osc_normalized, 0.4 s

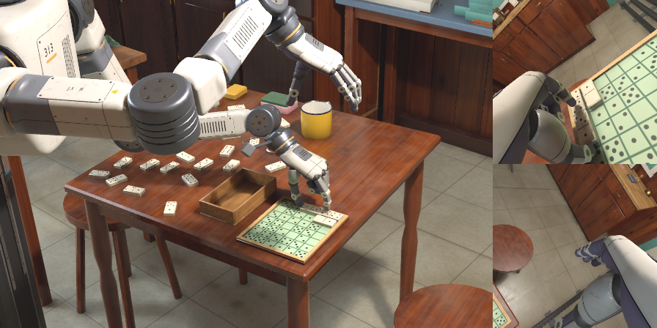R 625 17 375, 0 0 -100, 100 0 0, 96, tips 15 -12 123, 21 106 124, 4 106 125, -13 107 122, -28 104 102. L 596 194 32, 16 -7 -98, -88 45 -17, 38, tips 15 -10 124, 15 -83 126, 6 -43 71, -10 -41 62, -22 -40 55. Base. Camera 687 -1289 983, -14 86 -49, 99 13 -5

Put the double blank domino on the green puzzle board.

[0.000, 0.000, 0.000, 0.000, 0.000, 0.000, -1.00, 0.000, 0.000, 0.000, 0.000, 0.000, 0.000, 0.000, 0.000, 0.000, 0.000, 0.000, 0.000, 0.000, 0.000, 0.000, -0.042, 0.041, 0.108, 0.011, 0.009, 0.000, 0.21, 0.000, 0.000, 0.000, 0.000, 0.000, 0.000, 0.000, 0.000, 0.000, 0.001, 0.002, 0.021, 0.003, -0.003, 0.010, 0.000, 0.000, 0.000]
